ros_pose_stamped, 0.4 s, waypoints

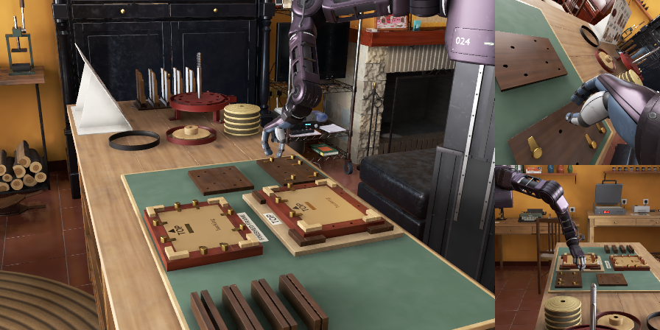R 350 -424 81, 1 4 -100, 3 -100 -4, 22, tips 13 22 105, 20 56 106, 6 57 106, -8 34 56, -18 33 50. Base. Camera 1423 482 568, -68 -64 -35, -69 72 2
pose: {position: {x: 0.3498, y: -0.4239, z: 0.0813}, orientation: {x: -1.000, y: -0.016, z: -0.007, w: 0.019}}
gripper: {position: 0.0224}
thumb: {thumb_x: 0.0126, thumb_y: 0.0216, thumb_z: 0.1050}
index: {index_x: 0.0196, index_y: 0.0563, index_z: 0.1055}
middle: {middle_x: 0.0057, middle_y: 0.0569, middle_z: 0.1055}
ring: {ring_x: -0.0082, ring_y: 0.0341, ring_z: 0.0555}
little: {little_x: -0.0178, little_y: 0.0331, little_z: 0.0496}
base: {forward: 0.0000, left: 0.0000, turn_left: 0.000}

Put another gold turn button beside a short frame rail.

pose: {position: {x: 0.2872, y: -0.4824, z: 0.0614}, orientation: {x: -1.000, y: -0.030, z: -0.004, w: 0.004}}
gripper: {position: 0.0227}
thumb: {thumb_x: 0.0129, thumb_y: 0.0212, thumb_z: 0.1050}
index: {index_x: 0.0197, index_y: 0.0558, index_z: 0.1061}
middle: {middle_x: 0.0058, middle_y: 0.0569, middle_z: 0.1055}
ring: {ring_x: -0.0083, ring_y: 0.0342, ring_z: 0.0558}
little: {little_x: -0.0176, little_y: 0.0331, little_z: 0.0497}
base: {forward: 0.0001, left: -0.0001, turn_left: 0.000}
